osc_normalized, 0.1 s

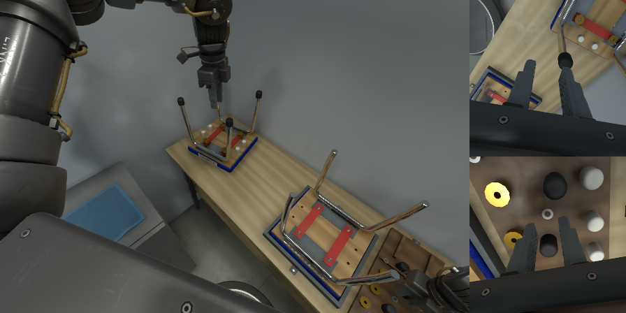R 324 -439 68, 0 0 -100, -47 -89 0, 26. L 601 250 410, 0 -1 -100, 100 -2 0, 29. Base. Camera 124 25 753, 61 21 -76, 32 -95 0

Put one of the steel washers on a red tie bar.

[0.000, -0.001, -0.032, 0.000, 0.000, 0.000, 0.52, 0.000, 0.000, 0.000, 0.000, 0.000, 0.000, 0.47, 0.000, 0.000, 0.000]
